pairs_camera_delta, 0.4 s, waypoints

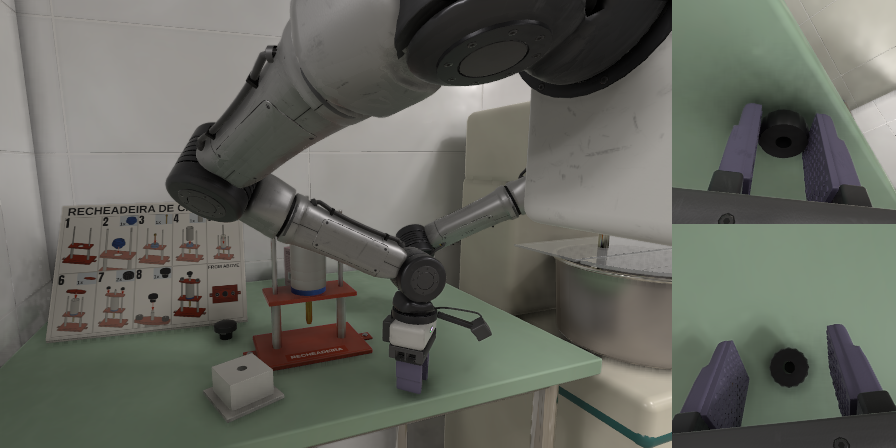R 200 151 1002, 15 59 79, 98 2 -19, 57. L 124 248 631, 0 99 16, -44 15 -89, 32. Base. Camera 1174, -1 -99 -15

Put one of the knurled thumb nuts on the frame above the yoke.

L: position x=-3 y=-139 z=-21 rotation rx=-0.4 ry=-15.0 rz=-2.2 grip=-9
